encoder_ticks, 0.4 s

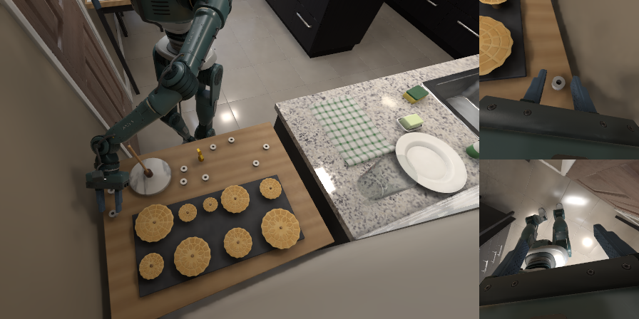R joints -15 134 55 138 -39 78 -110, 234 -169 364, 0 0 -100, 0 -100 0, 110. L joints 74 13 -109 47 35 -52 -84, 714 217 45, 68 35 -64, 45 -89 0, 42. Torso joints 491. Base. Camera 709 637 758, -45 -17 -88, -47 88 7
1878,3568,2673,3620,1606,2932,795,110,2891,2201,804,2583,2448,1454,1090,42,491,0,0,2048

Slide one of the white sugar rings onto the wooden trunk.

1878,3569,2674,3620,1606,2932,795,110,2858,2154,809,2477,2455,1503,1064,42,491,0,0,2048
